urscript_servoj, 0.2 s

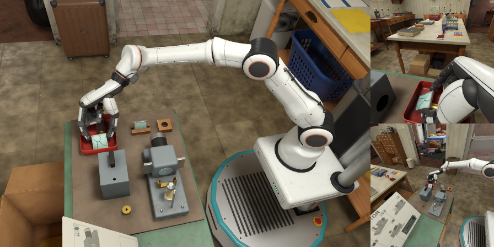R joints 29 44 68 42 64 -61, 804 -165 52, 9 59 -81, 100 -7 6, 28, tips 21 32 176, 22 100 178, 9 63 94, -14 60 83, -31 58 75. Torso joints 320. Base. Camera 760 455 893, -25 -57 -78, -96 26 11
servoj([0.5036, 0.7630, 1.1864, 0.7252, 1.1119, -1.0633])
rq_move(203)
set_thumb([0.021, 0.032, 0.176])
set_index([0.022, 0.100, 0.178])
set_middle([0.009, 0.063, 0.094])
set_ring([-0.014, 0.060, 0.083])
set_little([-0.031, 0.058, 0.075])
set_torso([0.320])
set_base([0.000, 0.000, 0.0000])

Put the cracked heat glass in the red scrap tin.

servoj([0.5027, 0.7620, 1.1904, 0.7276, 1.1081, -1.0654])
rq_move(230)
set_thumb([0.021, 0.034, 0.176])
set_index([0.022, 0.098, 0.178])
set_little([-0.031, 0.058, 0.076])
set_base([0.000, 0.000, 0.0002])
